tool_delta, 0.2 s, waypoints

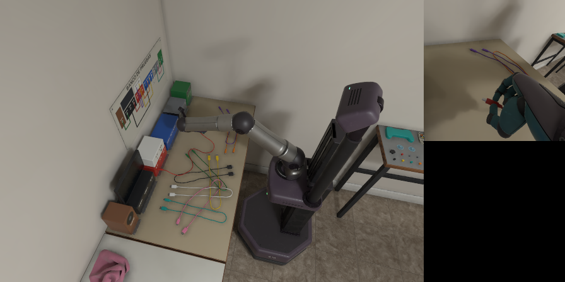R -84 1157 1029, -15 93 34, 90 -1 43, 0, tips 18 35 106, 19 55 108, 7 45 62, -10 42 56, -22 42 50. Base. Camera 1220, 0 78 63, 100 0 0

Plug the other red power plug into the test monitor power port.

R453447480507500483499t501507496i501493496m500499500r500500500l500500500 B500500500
